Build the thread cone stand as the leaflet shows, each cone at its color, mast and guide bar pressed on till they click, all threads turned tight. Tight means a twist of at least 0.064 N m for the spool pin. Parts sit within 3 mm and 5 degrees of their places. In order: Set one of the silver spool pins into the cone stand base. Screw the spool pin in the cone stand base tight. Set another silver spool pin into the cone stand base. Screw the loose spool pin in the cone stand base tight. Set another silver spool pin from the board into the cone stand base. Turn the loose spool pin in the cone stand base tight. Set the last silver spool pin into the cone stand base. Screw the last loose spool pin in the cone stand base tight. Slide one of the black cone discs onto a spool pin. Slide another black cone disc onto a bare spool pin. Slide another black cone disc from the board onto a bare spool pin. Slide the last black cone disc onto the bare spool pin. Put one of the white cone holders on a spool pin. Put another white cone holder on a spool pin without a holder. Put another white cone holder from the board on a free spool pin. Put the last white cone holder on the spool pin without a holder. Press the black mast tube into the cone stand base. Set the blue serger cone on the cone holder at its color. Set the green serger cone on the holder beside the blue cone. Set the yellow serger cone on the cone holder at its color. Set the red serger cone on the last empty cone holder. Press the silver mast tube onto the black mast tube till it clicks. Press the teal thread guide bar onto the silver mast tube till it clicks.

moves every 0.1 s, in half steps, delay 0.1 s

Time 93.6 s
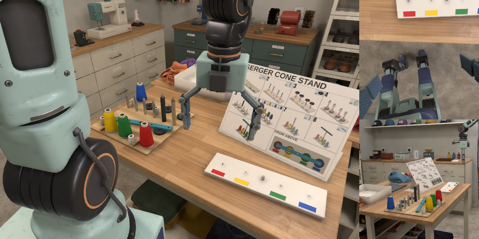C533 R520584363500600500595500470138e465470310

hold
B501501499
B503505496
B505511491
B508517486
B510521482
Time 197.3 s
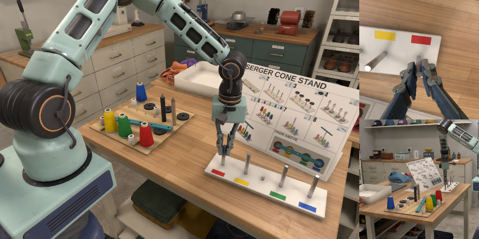C533 R532628400500600500403500525011e462508417

hold
R500500500500504500500
hold
hold
R500500500500502500510
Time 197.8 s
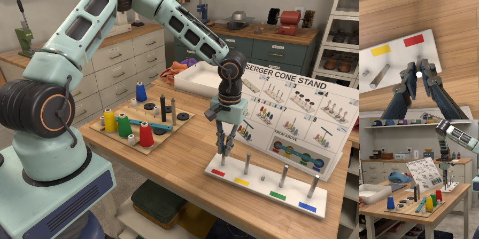C533 R532628400500600500415500553011e460511420

R500500500500496500500
R500500500500454500500
R500500500500410500500
R502500499500388500500
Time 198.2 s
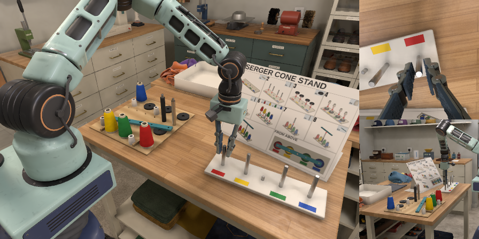C533 R532628400500600500409500541021e461510419

R500500500500386500500e512474470
R500500500500384500500
R500500500500384500500
R500498500500386500500
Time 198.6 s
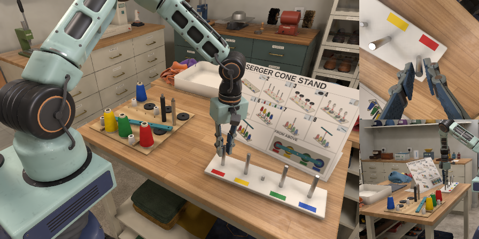C533 R532628400500600500405500469021e464504412

R500498500500384500500
R500500500500384500500
R500500500500384500500e517482466
R500500500500386500500
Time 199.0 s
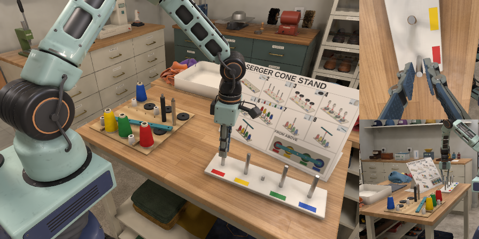C533 R532628400500600500472500404021e468498403

R500500500500386500500
R500500500500386500500
R500500500500384500500
R500500500500384500500
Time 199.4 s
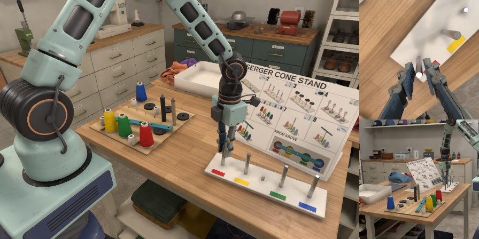C533 R532628400501600500554499416021e471495395

R499500498500386500500e515492468
R500498500500384500500
R500500500500386500500
R502500499500386500500
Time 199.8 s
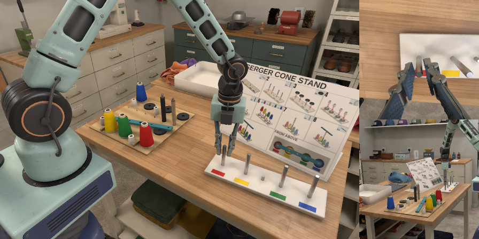C533 R532628400501600500599499486021e475493388

R500500500500386500500
R500500500500386500500
R500500500500392500486
R500500500500430500500
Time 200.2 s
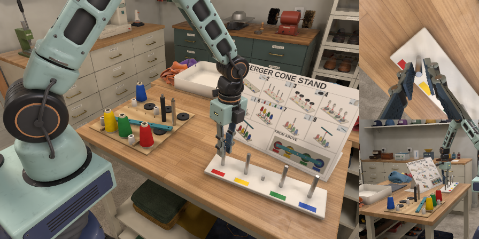C533 R532628400501600500575500566021e478492379

R500500500500482500500
R498500501500544500500e491502520
R500500500500594500500
R498500501500614500500
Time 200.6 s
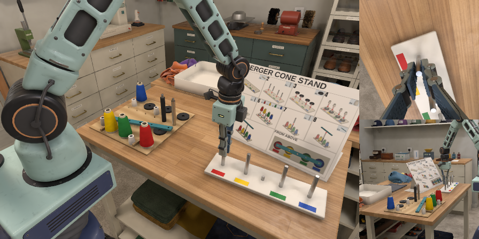C533 R533628400501600500557500582011e479492378

R498500501500618500500
R500500503500616500500
R501500502500616500500e482508542
R501500502500614500500
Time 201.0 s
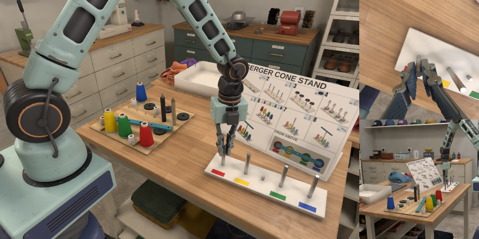C533 R532628399500600500600500502011e475492385

R501500502500616500500
R501500502500616500500
R501500502500616500500
R501500502500616500500e481518543
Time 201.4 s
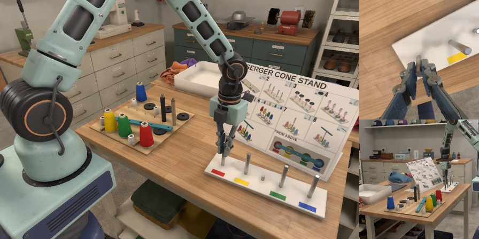C533 R532628400500600500567500426011e472494394

R503500500500616500500
R503500500500616500500
R503500500499614498500
R503500500499616498500
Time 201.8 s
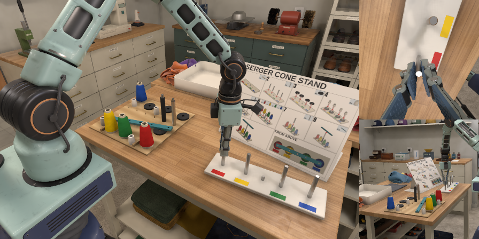C533 R532628400500600500498500400011e468498402

R502500499500616500500
R502500499500616500500e482530542
R502502499498616501500
R502502499497614500500
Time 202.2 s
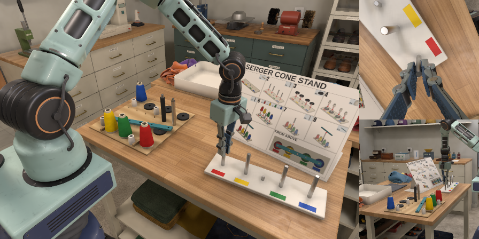C533 R532628400500600501422500437011e465503410

R502502499497616500500
R500502497499616498500
R500502497500608500510e485532532
R500500497500570500500
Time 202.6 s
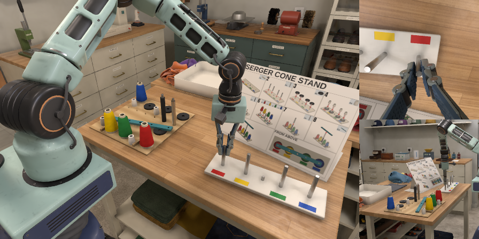C533 R532628400500600500404500528011e461509417

R500502500498520501500
R498502501498458501500
R498500501500410500500
R500498500502390499500
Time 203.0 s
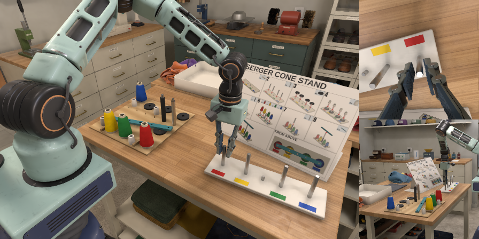C533 R532629400500600500414500551021e461511419

R499500498500384500500e512470470
R500500500499384498500
R501500502500384500500
R502498499500386500500
